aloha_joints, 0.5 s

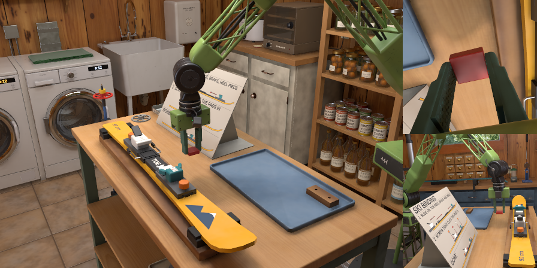R joints 6 38 99 0 44 67, 864 -82 955, -1 0 -100, 95 30 0, 35. Torso joints 605. Base. Camera 1059 976 1487, -19 -90 -40, -98 22 -2
[0.102, 0.663, 1.725, 0.004, 0.760, 1.162, 0.34, 0.605, 0.000, 0.000, 0.000]

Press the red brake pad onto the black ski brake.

[0.139, 0.790, 1.421, 0.000, 0.927, 1.128, 0.00, 0.605, 0.000, 0.000, 0.000]
